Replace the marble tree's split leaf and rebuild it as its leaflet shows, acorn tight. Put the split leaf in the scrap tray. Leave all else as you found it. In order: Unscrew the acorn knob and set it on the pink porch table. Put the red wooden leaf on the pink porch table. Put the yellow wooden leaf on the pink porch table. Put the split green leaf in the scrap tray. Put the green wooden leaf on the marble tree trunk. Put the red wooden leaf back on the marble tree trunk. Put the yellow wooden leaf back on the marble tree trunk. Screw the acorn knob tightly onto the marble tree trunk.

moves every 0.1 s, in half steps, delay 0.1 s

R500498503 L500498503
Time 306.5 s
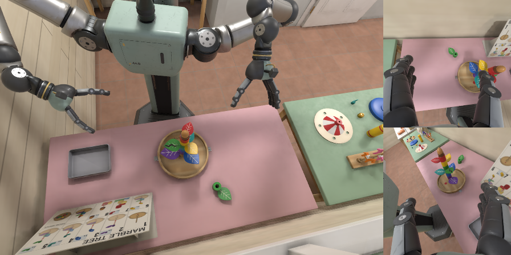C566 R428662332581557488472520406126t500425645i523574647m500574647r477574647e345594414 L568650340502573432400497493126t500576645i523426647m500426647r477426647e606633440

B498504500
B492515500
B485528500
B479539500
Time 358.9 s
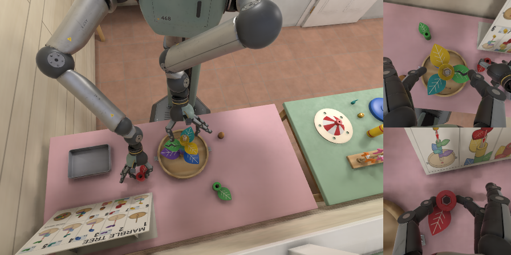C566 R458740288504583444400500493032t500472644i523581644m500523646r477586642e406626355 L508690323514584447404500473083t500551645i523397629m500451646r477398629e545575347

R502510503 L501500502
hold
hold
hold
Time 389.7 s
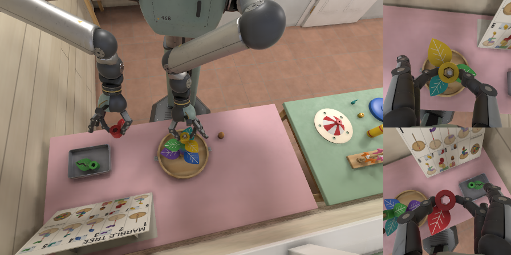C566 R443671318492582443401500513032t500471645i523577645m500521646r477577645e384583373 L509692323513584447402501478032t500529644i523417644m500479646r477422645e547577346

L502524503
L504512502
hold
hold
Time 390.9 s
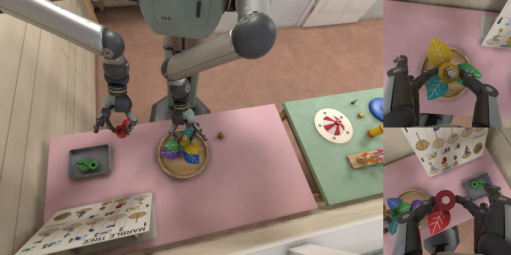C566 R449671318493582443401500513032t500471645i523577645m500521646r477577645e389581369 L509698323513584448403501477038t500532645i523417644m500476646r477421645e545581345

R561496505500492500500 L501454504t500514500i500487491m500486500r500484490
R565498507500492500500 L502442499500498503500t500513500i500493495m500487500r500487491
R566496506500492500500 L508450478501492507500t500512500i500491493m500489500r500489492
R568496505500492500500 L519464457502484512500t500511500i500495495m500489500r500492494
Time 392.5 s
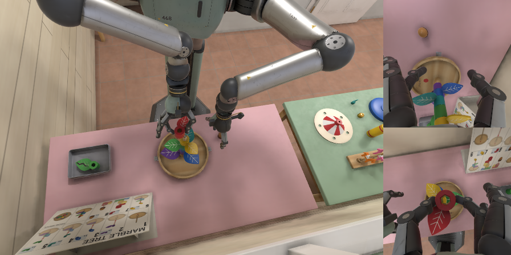C566 R504672321506582443401499489032t500471645i523577645m500521646r477577646e438573353 L548709333505598482534481408083t500552645i523402633m500451647r477398629e604596352

R519502505499498498500 L540568563517414515500e551566531
R511502504 L536576558517416512500e546578535
R504500502 L526576543513432507500i500496496
L518574532509454505500
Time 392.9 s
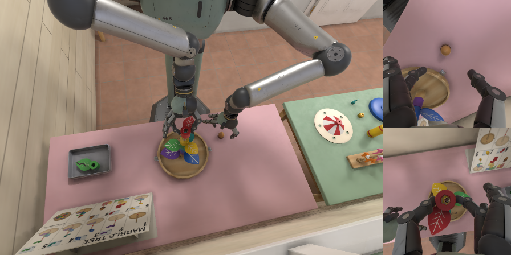C566 R508674321507582443401500488032t500471645i523577645m500521646r477577646e443575352 L557725346501600496583497445083t500552645i523402633m500451647r477398629e616610359

L508556517504476502500
L501536507
L497514502500500500500i500496496
hold
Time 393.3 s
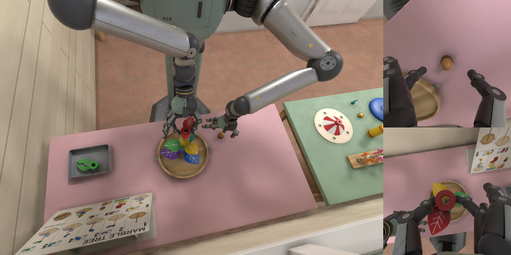C566 R508673321507582443401500488032t500471645i523577645m500521646r477577646e443575352 L558736349500600500591499459083t500552645i523402633m500451647r477398629e617619361

hold
hold
Li500496496
hold
R495498504 L496498501
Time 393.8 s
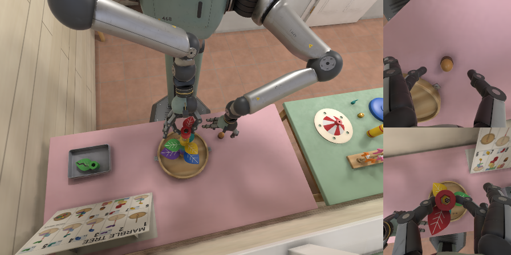C566 R509673321507582443401500488032t500471645i523577645m500521646r477577646e443575352 L559736349500600500591500459083t500552645i523402634m500451647r477398629e617619361

L494498502
R497498502
Li500496496
L498498501
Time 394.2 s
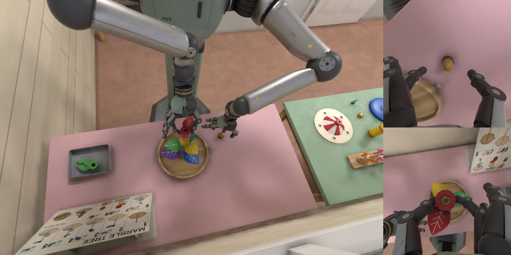C566 R508673321507582443401500488032t500471645i523577645m500521646r477577646e443575352 L558736349500600500591500459083t500552645i523403634m500451647r477398629e616619361

Lt500499500i500495495m500502500
R497504502502502503500 L498502501t500495500m500505500
R497510502505504503500 L500508503t500492500m500508500
R498518504 L501520502t500489500m500510500
R500524503 L501530502t500491500m500511500
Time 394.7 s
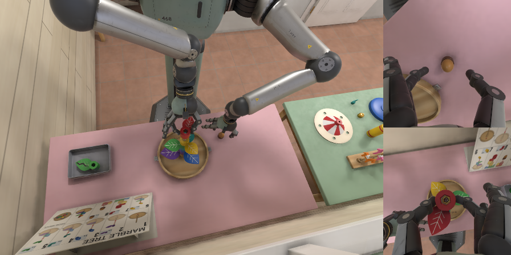C566 R508675321505583445401499490032t500471645i523577645m500521646r477577646e444575352 L558738349500600500591500459073t500547645i523402634m500456646r477398629e616620361

R498528501500500500500 L500534503t500493500m500512500
R497530502 L500532503t500494500m500512500
R498534504 L500526503t500492500m500512500
R498536504 L498516501t500490500m500512500
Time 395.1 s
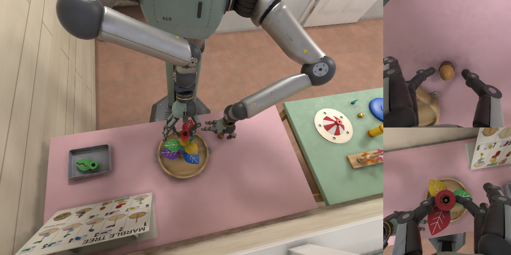C566 R508682321504584445401498490032t500471645i523577645m500521646r477577646e446580351 L559745349500600500591500459051t500538645i523402633m500470647r477398629e615624360

R498530504 Lt500488500m500512500
R498522504 L500500503t500488500m500505500
Lt500488500m500505500
R498502504 Lt500496499m500508498
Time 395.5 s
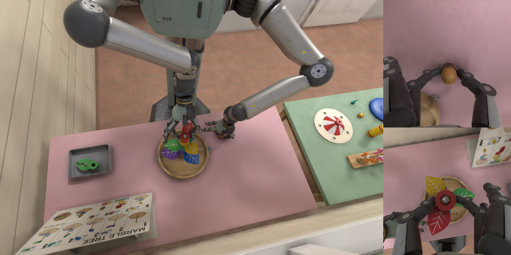C566 R508688321504583445401499490032t500471644i523577645m500522646r477577646e447584349 L559747349500600500591500459031t500528645i523402633m500479647r477398629e614626360

Lt500487495i500498498m500526489r500504503
Lt500478490i500501501m500540477r500506505
Rt500524491m500465484 L498498501t500472488i500504503m500542474r500506505
R497502502501502502500t500509498m500486496 L498488501t500471487i500505503m500542475r500506505
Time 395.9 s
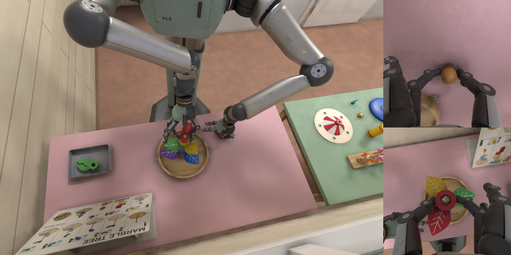C566 R508688321505583445401499490032t500471644i523577645m500522646r477577646e447585349 L559747349500600500591500459027t500527645i523404635m500482646r477402633e614626360

Rt500499500m500499500 L498472501500498500500i500505503r500506505e502482499
R498502504500502500500m500501500 L497450500500492500500i500507504r500507505e507468499
Rt500499500 L494432499500486500500t500472488i500507504r500507504
L493416498500472500500i500507504r500504503
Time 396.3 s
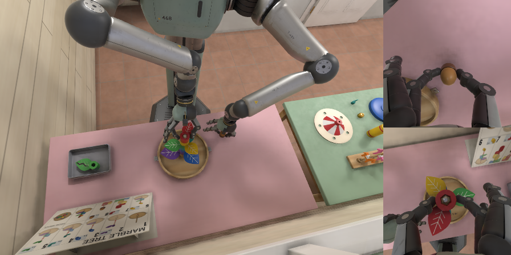C566 R508688321504584445400498491037t500470645i523577645m500524647r477577646e448584349 L558739349500600499593500462027t500526644i523411639m500481646r477409639e616622361

R498496501t500497500i500503499m500502500r500503499 L492402493500458500500i500507504r500505503
R498488501t500493500i500510496m500508499r500509495 L488400489500450500500i500507503r500505503e508448501
R497476502t500488500i500516491m500514499r500514492 L486398486500448500500r500502501
R491460502t500488500i500516490m500514499r500517489 L481402482503448500500i500504502r500502501
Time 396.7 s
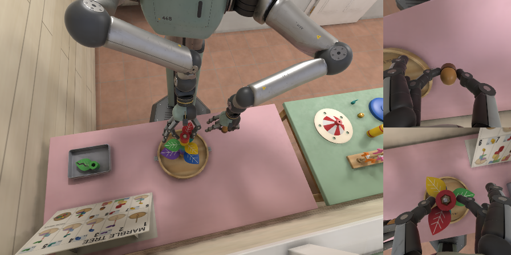C566 R508687321503584445400498491045t500466645i523584642m500529647r477583643e448584349 L557719347500600499600500493027t500526644i523420644m500481646r477415642e619612362

R484446502500502500500t500488500i500513491m500512500r500513491 L477402477503446500500
R457448504500504500500t500489500i500509493m500511500r500511492e456458512 L470406472502448499500e478442485
R428454503502506499500t500488500i500507495m500511500r500507494e428460516 L465406469500446500500r500502501e467418481
R408468504504506499500t500492500m500508500 L460412466500448500500e459416481
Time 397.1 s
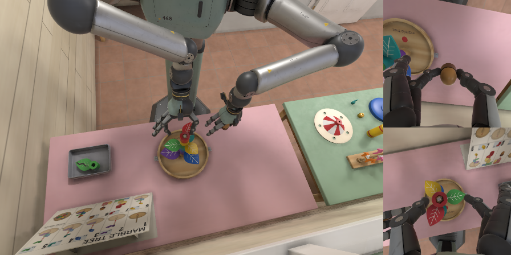C566 R502676322503584445400499493074t500452645i523599632m500544646r477600632e442577351 L552698341500600500595500532027t500526644i523422645m500481646r477416643e617601361

R400476506504506499500t500496500r500501499 L454416462503448500500e456424484
R397482505503508500500t500499500i500501499r500504496 L449422459503446500500e447432481
R397486505503508500500t500501500r500504496 L444428458500446500500e443446479
R400488506503508500500r500504496 L432440460500448500500r500502501e430448476
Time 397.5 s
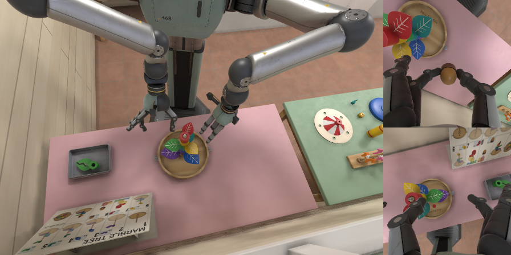C566 R480672322500585447400499498085t500447645i523602629m500550646r477600632e422572356 L542681332500600500574500567027t500526644i523423645m500481646r477417643e608584357

R398488504503508500500 L422452463501448502500e419458472
R397490505503508500500 L409468470500448500500e415480468
R400488506503508500500 L405486481500450500500e413500465
R407488505503508500500 L409498488500460500500e418508468
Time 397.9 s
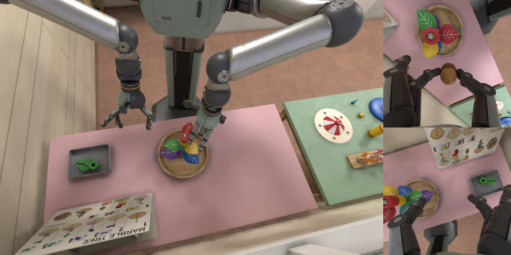C566 R458670323498586449400500504084t500448645i523603629m500550646r477599632e399572366 L524672324500600500543500590027t500526644i523423645m500481646r477419644e591575352

R421486504502506499500 L420504492498472501500e428514473
R444488504 L444506494498484501500e446508484
R468492505 L469502494e467506491
R488496504 L489500496e485506494
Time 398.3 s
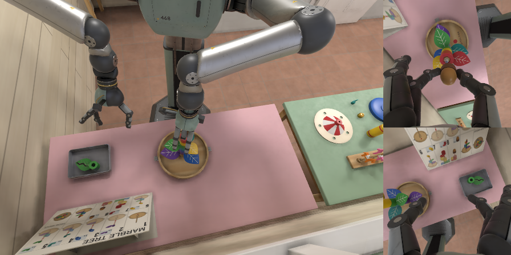C566 R442667323497586450400501507084t500448645i523603629m500550646r477599632e382575379 L509673322501600500525500597027t500526644i523423645m500481646r477419644e576577346

Le496504498
R503498500
hold
hold
